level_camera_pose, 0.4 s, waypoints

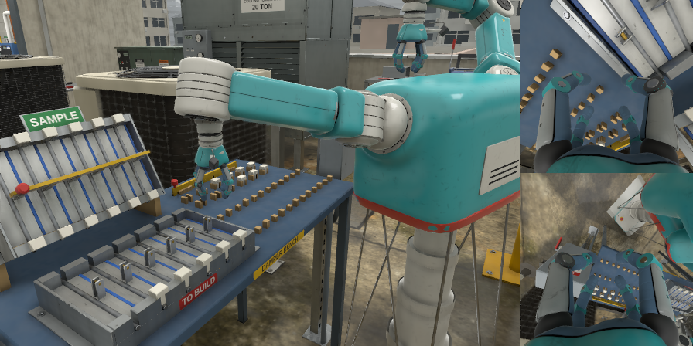R 454 92 1194, -1 100 0, -82 0 -57, 40, tips 0 -27 123, 26 0 123, 0 26 123, -26 0 123. L -125 375 906, 0 100 0, -56 0 -83, 60, tips 0 36 123, 37 0 123, 0 -37 123, -37 0 123. Base. Camera 488, 0 34 94, 100 1 0
R613523549499600500418500443040t500500500i500500500m500500500r500500500 L469594476500600500444500417060t500500500i500500500m500500500r500500500 B500500500

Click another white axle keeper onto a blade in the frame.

R614523548499600500418500443040 L475594514500600501444501417059t500499499m500501500r500500501
